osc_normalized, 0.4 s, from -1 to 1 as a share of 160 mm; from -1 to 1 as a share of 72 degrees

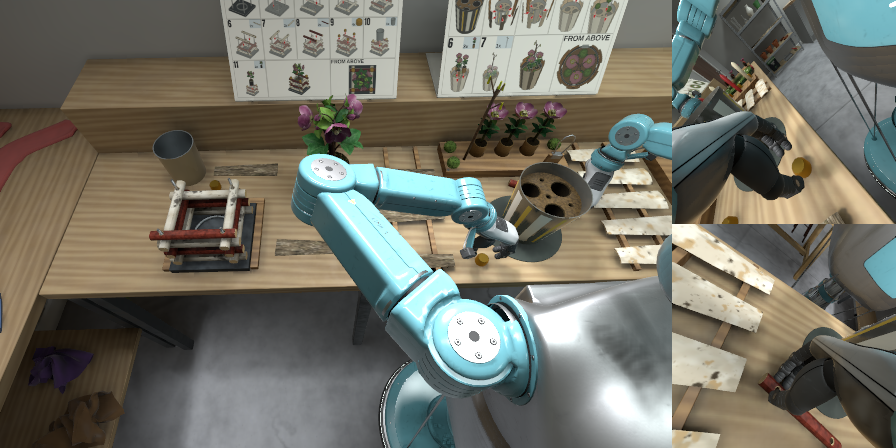R 493 -246 22, 36 -8 -93, -84 41 -36, 12, tips 15 32 124, 21 60 125, 4 60 125. L 331 32 54, 0 0 -100, -1 100 0, 40, tips 15 -19 124, 24 -74 125, 6 -74 125. Base. Camera -18 388 787, 51 -1 -86, -3 -100 -1

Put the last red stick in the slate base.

[-0.196, -0.015, 0.005, -0.003, 0.000, -0.207, 1.00, 0.000, 0.000, 0.000, 0.000, 0.000, 0.000, 0.000, 0.000, 0.000, 0.000, 0.000, 0.000, 0.000, 0.000, 0.000, 0.16, 0.000, 0.000, 0.000, 0.000, 0.000, 0.000, 0.000, 0.000, 0.000, 0.000, 0.000, 0.000]
